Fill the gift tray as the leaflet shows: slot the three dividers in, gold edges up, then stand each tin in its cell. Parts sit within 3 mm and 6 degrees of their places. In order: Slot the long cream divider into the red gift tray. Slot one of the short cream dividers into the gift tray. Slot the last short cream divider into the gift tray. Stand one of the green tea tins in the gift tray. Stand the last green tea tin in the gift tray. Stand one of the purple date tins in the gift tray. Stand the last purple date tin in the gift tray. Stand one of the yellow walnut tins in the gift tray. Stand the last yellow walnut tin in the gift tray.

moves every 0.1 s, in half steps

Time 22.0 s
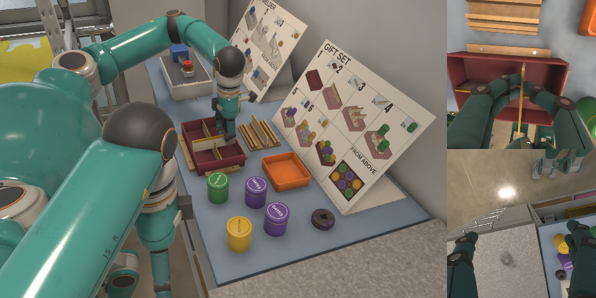C541 R481616315499600499484501599126t500425646i512574647m488574647e453579250 L501651437496600508533509406000t500508645i512494646m488494646e464596495

hold
hold
L500506502
L500512502
L500514500
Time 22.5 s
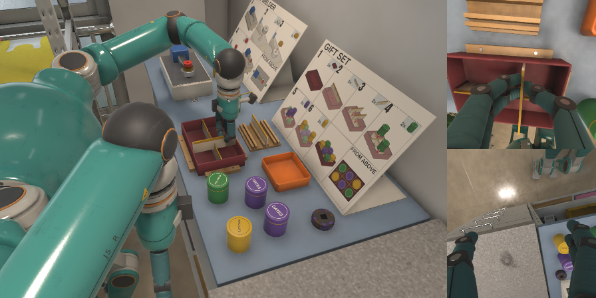C541 R481616315499600499484501599126t500425646i512574647m488574647e453579250 L502652437496600508533509406000t500508645i512494646m488494646e464596495

L500512500
L500514500
L500516500
L500518500
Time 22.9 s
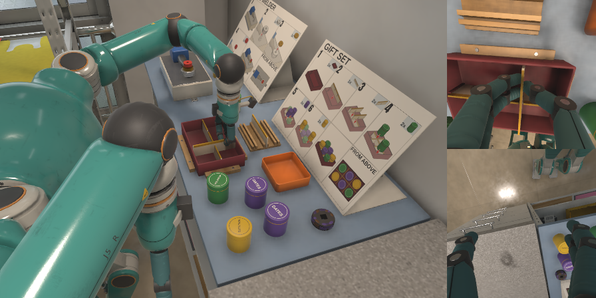C541 R481616315499600499484501599126t500425646i512574647m488574647e453579250 L502656437496600508533509406000t500508645i512494646m488494646e464598495

L500518500
L500516500
L500514500
hold
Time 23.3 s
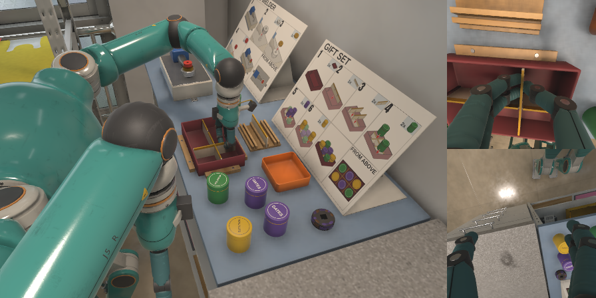C541 R481615315499600499484501599126t500425646i512574647m488574647e453579250 L502658437496600508533509406000t500508645i512494646m488494646e464599495

hold
L500508500
hold
Lt500485493i500513494m500513494
L500506500t500495498i500505498m500505498
Lt500501500i500499500m500499500
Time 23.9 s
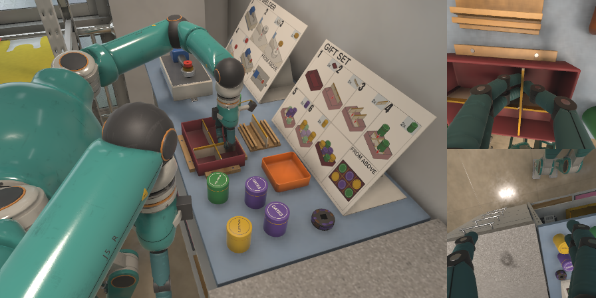C541 R481616315499600499484501599126t500425646i512574647m488574647e453579250 L502658437496600508533509406000t500509645i512494647m488494646e464599495

Lt500502500i500498500m500498500
Lt500503500i500497500m500497500
L500502500t500504500i500496500m500496500
Lt500513500i500486500m500487500
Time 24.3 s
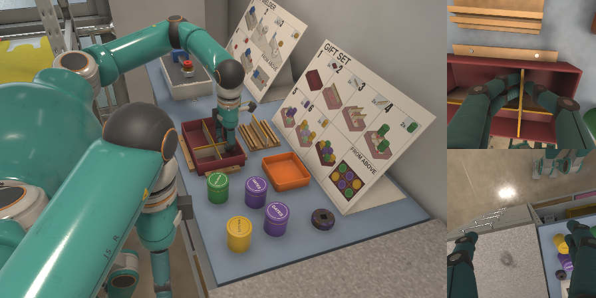C541 R481616315499600499484501599126t500425646i512574647m488574647e453579250 L501659437496600508533509406006t500513645i512490647m488490647e464600495

Lt500513500i500485500m500486500
Lt500510500i500488500m500488500
hold
L500498500
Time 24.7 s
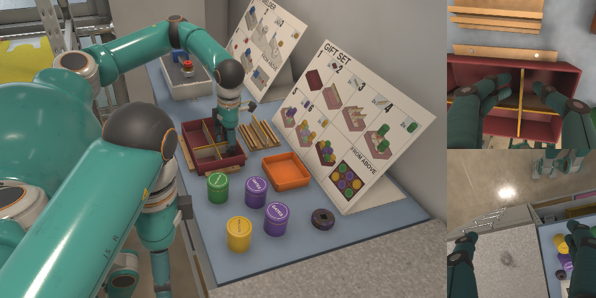C541 R481616315499600499484501599126t500425646i512574647m488574647e453579250 L501659437496600508533509406031t500524645i512477647m488477647e464600495

L500490500
L500478500500498500500
L500462502500492500500
L503454504500486500500
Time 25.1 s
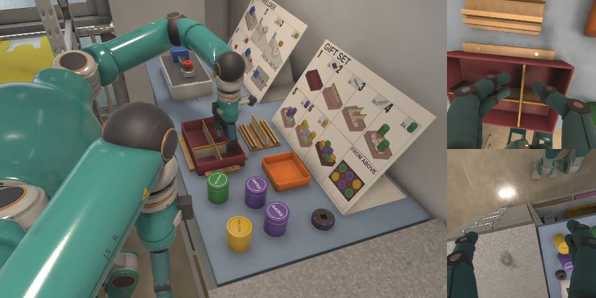C541 R481616315499600499484501599126t500425646i512574647m488574647e453579250 L502653437496600508537509407031t500525645i512476647m488476647e464597495

L508460509500474500500
L510472512502466502500
L515484517502462502500
L518492521500462500500
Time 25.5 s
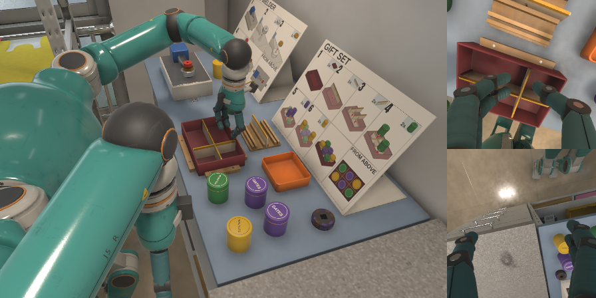C541 R481616315499600499484501599126t500425646i512574647m488574647e453579250 L504647440494600507559509420031t500525645i512476647m488476647e464595495

L519498525500462500500
L521500525502462500500
L521500525502462500500
L521500525500462500500
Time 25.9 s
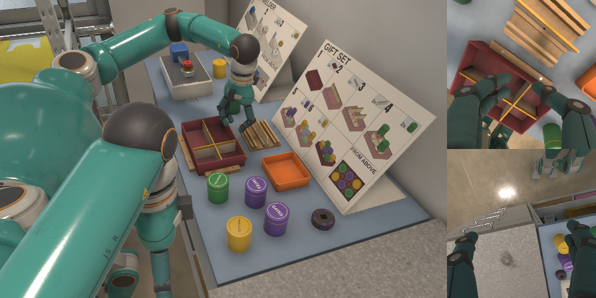C541 R481616315499600499484501599126t500425646i512574647m488574647e453579250 L509647446492600505579510440031t500525645i512476647m488476647e463595496

L521502525500462500500
L521500523502462500500
L521500523502462502500
L521500523500462502500
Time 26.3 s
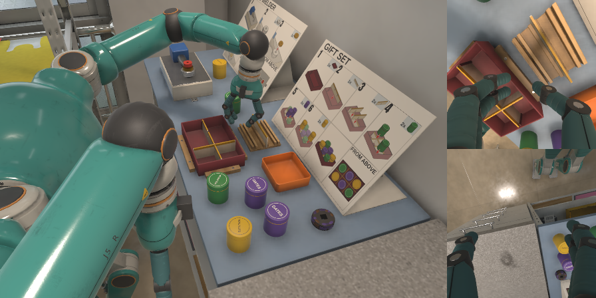C541 R481616315499600499484501599126t500425646i512574647m488574647e453579250 L513647450490599504592511462031t500525645i512476647m488476647e463595496

L521500525500462500500e498492500
L521500525500462500500
L521500525500462500500
L519502523502462500500
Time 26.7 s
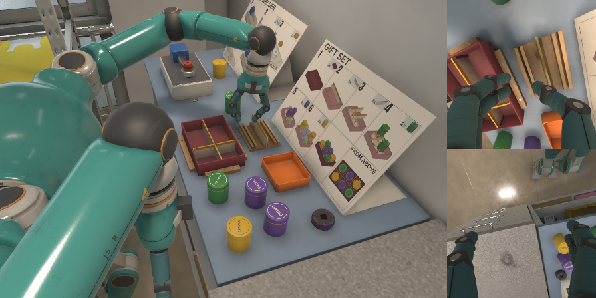C541 R481616315499600499484501599126t500425646i512574647m488574647e453579250 L518647456489599500599511493031t500525645i512476647m488476647e462594496

L519502523502462500500
L521502525500462502500
L523504526500462502500
L523506526500464500500
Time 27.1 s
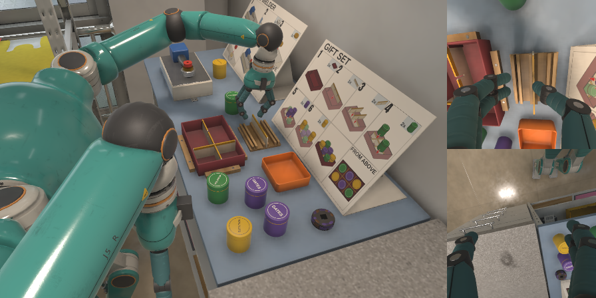C541 R481616315499600499484501599126t500425646i512574647m488574647e453579250 L522648462488599497597512522031t500525645i512476647m488476647e463595496

L518508521500476500500
L511508516500488500500
hold
L502502502
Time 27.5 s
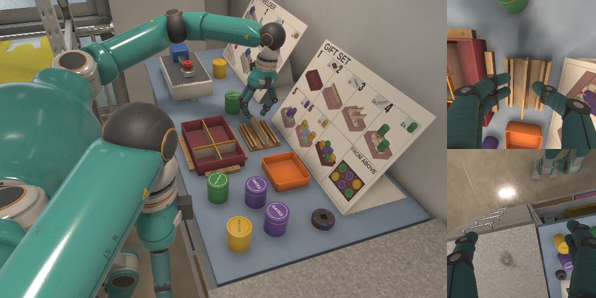C541 R481616315499600499484501599126t500425646i512574647m488574647e453579250 L524649464488599496595512530031t500525645i512476647m488476647e463595495

L502500500
hold
L500500500t500496500i500504500m500504500
L502506502i500505500m500505500
L505514503t500496500i500505500m500505500
L505522503502502500500t500496500i500505500m500505500
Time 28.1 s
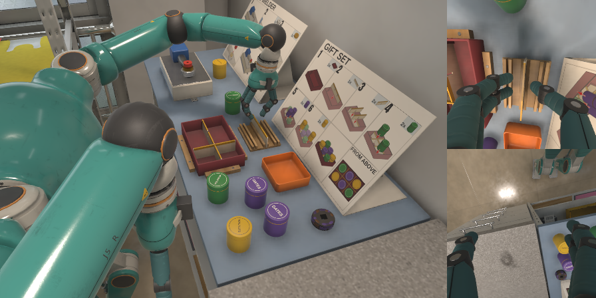C541 R481616315499600499484501599126t500425646i512574647m488574647e453579250 L525650465488599496595512530024t500521645i512480647m488480647e464596495

L503524504t500496500i500505500m500505500
L500524502t500496500i500505500m500505500
L500520502t500496500i500505500m500505500
L500514500t500496500i500505500m500505500
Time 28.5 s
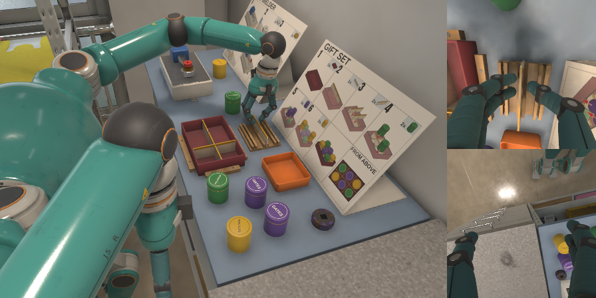C541 R481616315499600499484501599126t500425646i512574647m488574647e453579250 L525655465489599497595512529014t500517645i512486647m488486647e464598495

L500510500t500496500i500505500m500505500
L500506500t500496500i500505500m500505500
Lt500496500i500505500m500505500
Lt500496500i500505500m500505500
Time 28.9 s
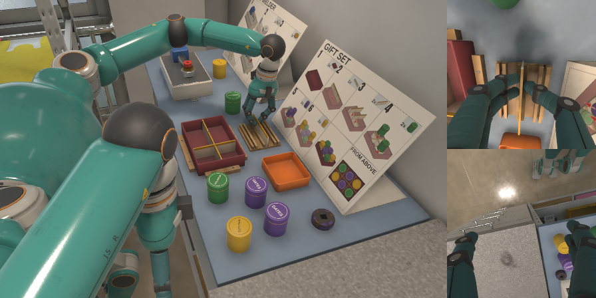C541 R481616315499600499484501599126t500425646i512574647m488574647e453579250 L525657465489599497595512529004t500512645i512491647m488491647e464599495

Lt500496501i500505500m500505500
L500498500t500500501i500501499m500501499
L500490500t500493497i500507497m500506497
L500480500t500484491i500513493m500512493
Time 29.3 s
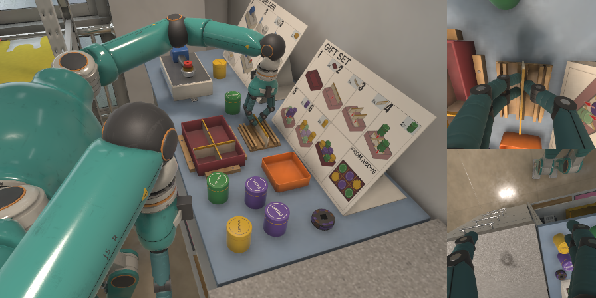C541 R481616315499600499484501599126t500425646i512574647m488574647e453579250 L525656465489599497595512529000t500510646i512493647m488493647e464599495

L500462500t500479487i500517491m500517491
L500450500
L493452497500510500500t500480489i500517492m500517492
L487466494498520500500
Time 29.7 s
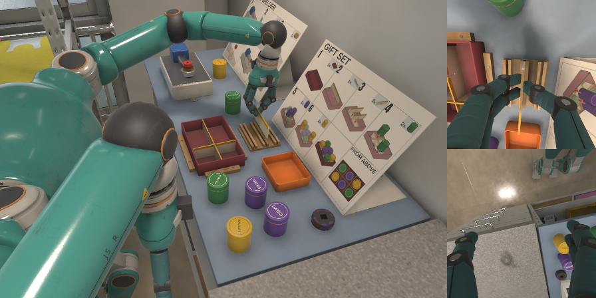C541 R481616315499600499484501599126t500425646i512574647m488574647e453579250 L525647465489599497596512527000t500508644i512494646m488494646e464595495

L480482492498530500500
L478494490500536500500
L475500488500536500500
L476500490500536500500
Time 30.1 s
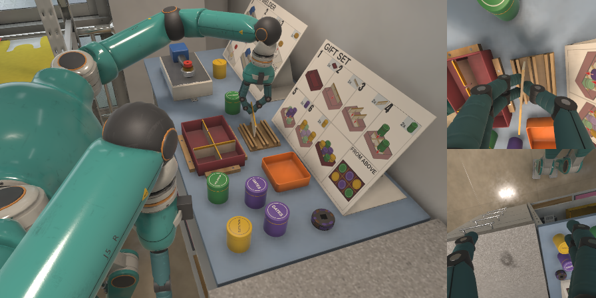C541 R481616315499600499484501599126t500425646i512574647m488574647e453579250 L520644463489599500599511503000t500509645i512495646m488494646e462594497

L476500490498538502500
L477500488498538502500
L477500488498538500500
L476500490500538500500e489494508
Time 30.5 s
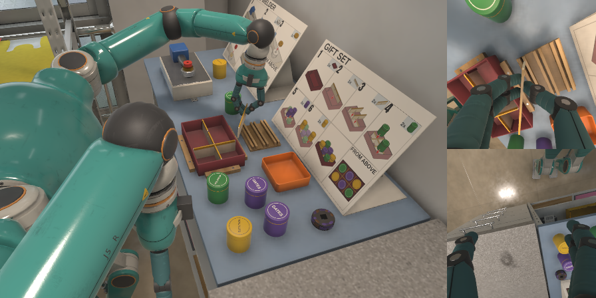C541 R481616315499600499484501599126t500425646i512574647m488574647e453579250 L515644461488599502596512474000t500509645i512495646m488494646e460594498

L476500490500536500500e487490508
L477500488498536500500
L476500490498538500500
L476500490498538502500
